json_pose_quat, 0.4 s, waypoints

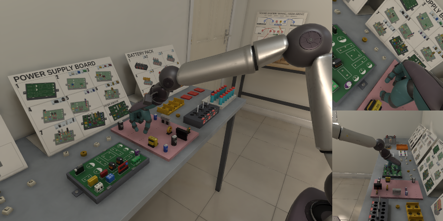R 659 96 854, -2 -1 -100, 96 27 -2, 11, tips 15 29 124, 15 65 126, 6 44 75, -10 41 65, -22 39 60. Base. Camera 182 515 1251, 58 -68 -45, -76 -65 2
{"arm": {"position": [0.659, 0.096, 0.854], "rotation": [0.004, -0.602, -0.798, 0.008], "gripper": 0.011, "thumb": [0.015, 0.029, 0.124], "index": [0.015, 0.065, 0.126], "middle": [0.006, 0.044, 0.075], "ring": [-0.010, 0.041, 0.065], "little": [-0.022, 0.039, 0.060]}, "base": [0.000, 0.000, 0.000]}

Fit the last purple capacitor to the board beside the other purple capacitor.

{"arm": {"position": [0.740, -0.017, 0.844], "rotation": [-0.002, -0.436, -0.900, 0.000], "thumb": [0.015, 0.028, 0.124], "index": [0.015, 0.065, 0.125], "middle": [0.006, 0.044, 0.074], "little": [-0.021, 0.039, 0.059]}}
